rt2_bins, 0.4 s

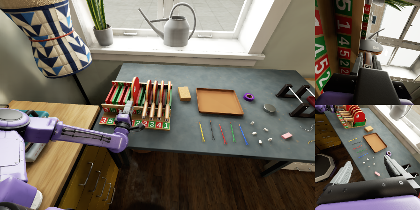R 446 -492 321, 53 60 -60, 85 -33 41, 94. L 583 250 103, 100 9 0, 0 0 100, 27. Camera 128 16 638, 67 13 -73, 20 -98 0

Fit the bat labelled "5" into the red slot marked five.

0 128 128 128 128 128 128 0 128 128 122 128 128 128 255
